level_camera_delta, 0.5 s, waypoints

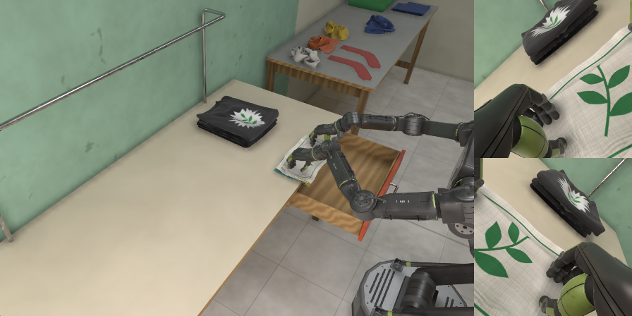R 423 1144 1509, -12 99 7, -88 -14 46, 28, tips 15 25 124, 21 68 126, 4 68 125, -13 69 122, -28 71 109. L 312 1144 1346, -11 99 9, 78 15 -61, 28, tips 15 -25 125, 21 -68 126, 4 -68 125, -12 -68 121, -28 -71 109. Base. Camera 1968, 2 63 77, 100 -3 0

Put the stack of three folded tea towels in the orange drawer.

R523502508500500500502t498497500i500500500m500500500r500500500l500500500 L522501507500500500502t502502500i500500500m500499500r500500500l500500500
